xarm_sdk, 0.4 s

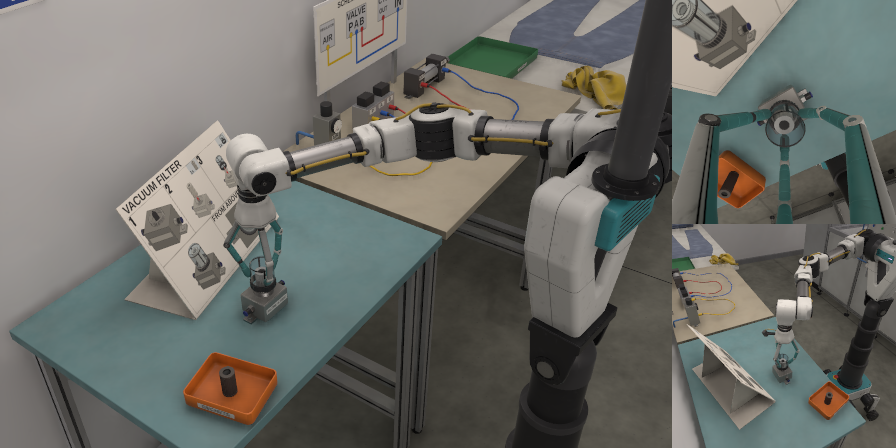R 631 159 99, 0 0 -100, -79 -62 0, 45, tips 0 -29 199, 26 16 200, -23 15 199. Camera -331 882 1079, 58 -57 -58, -72 -70 -3
arm.set_servo_cartesian([631.3, 159.0, 99.5, -179.9, -0.2, -51.9])
arm.set_gripper_position(220)
arm.move_thumb(0.0, -28.7, 198.5)
arm.move_index(26.3, 16.2, 199.5)
arm.move_middle(-23.2, 14.8, 198.8)

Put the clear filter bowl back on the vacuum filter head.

arm.set_servo_cartesian([631.1, 159.4, 87.3, -179.8, -0.2, -51.9])
arm.set_gripper_position(147)
arm.move_thumb(0.0, -8.1, 192.8)
arm.move_index(-2.7, -1.9, 188.5)
arm.move_middle(4.3, -0.5, 188.8)
